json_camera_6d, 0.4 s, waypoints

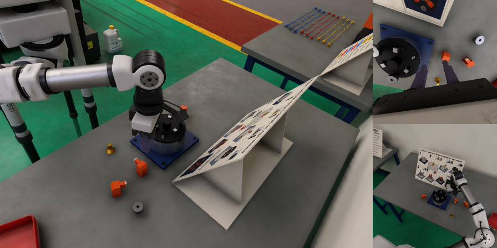R -102 46 662, -11 71 70, -19 67 -71, 39. Base. Camera 1467, 12 -70 -71
{"arm": {"position": [-0.102, 0.046, 0.662], "rotation": [0.975, 0.216, -0.062, -0.194, 0.674, -0.713], "gripper": 0.039}, "base": [0.000, 0.000, 0.000]}

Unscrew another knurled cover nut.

{"arm": {"position": [-0.093, -0.021, 0.704], "rotation": [0.666, 0.577, -0.472, -0.737, 0.414, -0.535], "gripper": 0.039}, "base": [0.000, 0.000, 0.000]}
